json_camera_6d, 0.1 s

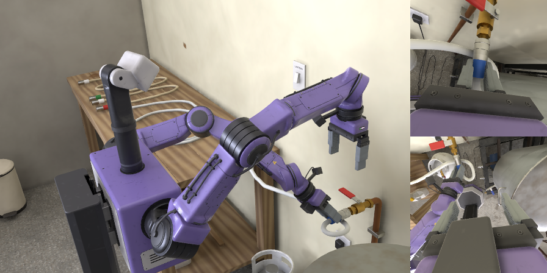R 388 55 1200, 10 88 46, 43 38 -82, 94. L 414 261 1414, 73 64 24, 35 -5 -93, 25. Camera 1008, -9 -88 -46
{"right": {"position": [0.388, 0.055, 1.200], "rotation": [0.897, -0.277, 0.344, 0.430, 0.377, -0.820], "gripper": 0.094}, "left": {"position": [0.414, 0.261, 1.414], "rotation": [0.589, -0.763, 0.266, 0.353, -0.054, -0.934], "gripper": 0.025}}

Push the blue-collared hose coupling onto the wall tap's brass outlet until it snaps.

{"right": {"position": [0.387, 0.055, 1.199], "rotation": [0.897, -0.277, 0.344, 0.431, 0.377, -0.820], "gripper": 0.094}, "left": {"position": [0.438, 0.256, 1.423], "rotation": [0.567, -0.784, 0.254, 0.344, -0.055, -0.937], "gripper": 0.000}}
